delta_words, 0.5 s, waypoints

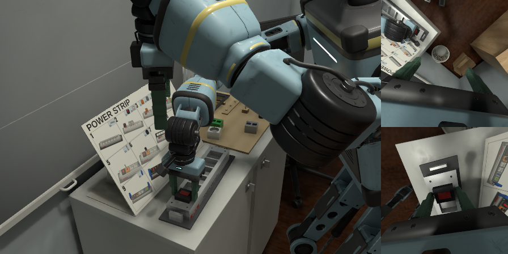R -35 693 800, 0 100 0, -90 0 43, 54. L -56 294 574, 0 100 0, 1 0 -100, 110. Base. Camera 753, -1 51 86, 100 2 0

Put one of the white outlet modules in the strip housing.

R right 17 up 32 away 58 tipleft 1 open 3 L right 0 tipaway 0 B500500500
